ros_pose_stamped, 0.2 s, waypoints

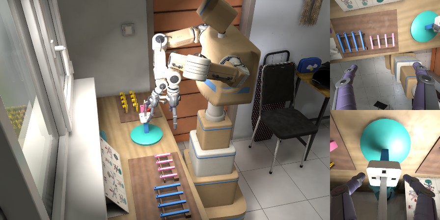R 423 -61 161, 42 4 -91, -12 99 -1, 89, tips 0 -55 146, 0 51 147. L 306 240 351, 0 0 -100, 0 -100 0, 126, tips 0 75 146, 0 -74 147. Base. Camera 488 1362 1177, -10 -82 -57, -99 13 -1
right_pose: {position: {x: 0.4230, y: -0.0611, z: 0.1615}, orientation: {x: -0.059, y: 0.975, z: 0.008, w: 0.215}}
right_gripper: {position: 0.0895}
right_thumb: {thumb_x: 0.0000, thumb_y: -0.0552, thumb_z: 0.1461}
right_index: {index_x: 0.0000, index_y: 0.0509, index_z: 0.1467}
left_pose: {position: {x: 0.3056, y: 0.2402, z: 0.3512}, orientation: {x: 1.000, y: 0.000, z: 0.000, w: 0.001}}
left_gripper: {position: 0.1261}
left_thumb: {thumb_x: 0.0000, thumb_y: 0.0746, thumb_z: 0.1460}
left_index: {index_x: 0.0000, index_y: -0.0741, index_z: 0.1465}
base: {forward: 0.0000, left: 0.0000, turn_left: 0.000}

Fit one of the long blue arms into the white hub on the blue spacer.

right_pose: {position: {x: 0.4125, y: -0.0630, z: 0.1831}, orientation: {x: -0.058, y: 0.975, z: 0.008, w: 0.215}}
right_gripper: {position: 0.0906}
right_thumb: {thumb_x: 0.0000, thumb_y: -0.0540, thumb_z: 0.1461}
right_index: {index_x: 0.0000, index_y: 0.0532, index_z: 0.1467}
left_pose: {position: {x: 0.3056, y: 0.2402, z: 0.3513}, orientation: {x: 1.000, y: 0.000, z: 0.001, w: 0.000}}
